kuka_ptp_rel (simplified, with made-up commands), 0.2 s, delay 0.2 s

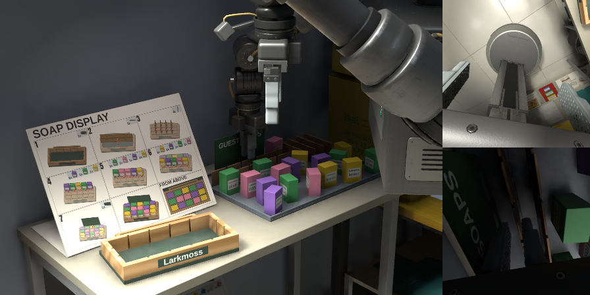R joints 89 71 -124 80 -55 5 55, 412 -625 69, 0 -1 -100, -72 70 -1, 15. L joints 129 10 -85 131 -70 35 -140, 313 51 428, 0 0 -100, 0 -100 0, 110. Torso joints 871. Base. Camera 259 1253 821, 11 -92 -36, -99 -11 -2

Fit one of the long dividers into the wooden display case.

R: PTP_REL {A1 -0.75, A2 -0.29, A3 0.06, A4 -0.44, A5 0.64, A6 0.08, A7 0.00}
L: PTP_REL {A1 0.00, A2 0.03, A3 0.02, A4 0.06, A5 0.01, A6 -0.01, A7 0.04}
